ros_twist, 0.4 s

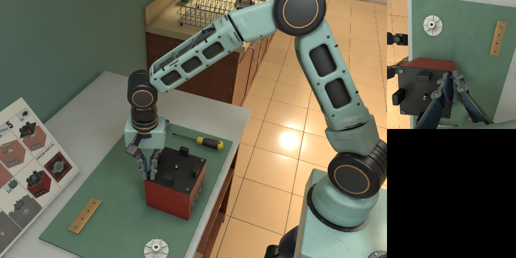R 522 66 163, 0 0 -100, 93 37 0, 8. Base. Camera 223 575 855, 24 -70 -67, -93 -36 5

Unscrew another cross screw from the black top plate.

twist: {linear: {x: -0.001, y: 0.000, z: 0.000}, angular: {x: 0.01, y: -0.01, z: 2.23}}
gripper: {position: 0.000}
cmd_vel: {linear: {x: 0.000, y: 0.000}, angular: {z: 0.000}}
